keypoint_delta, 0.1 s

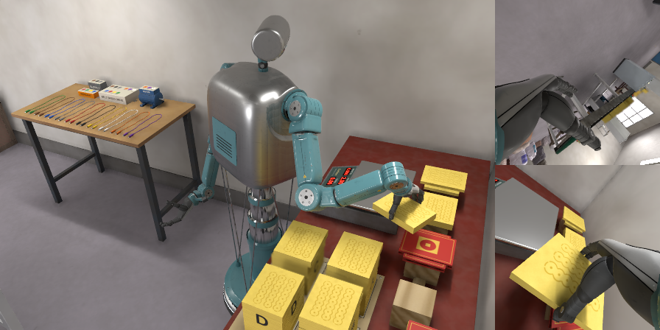R 472 921 1094, 2 100 1, 82 -2 57, 96, tips 14 -19 118, 21 112 120, 4 112 122. L -457 1194 1474, -78 -39 -49, 32 -92 23, 96, tips 15 12 123, 21 -106 124, 4 -106 125. Base. Camera 1933, -4 54 84, 100 7 0

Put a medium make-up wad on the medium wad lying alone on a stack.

R450490477494500511507500489t499503501i500495502m500497501 L500500500 B500500500
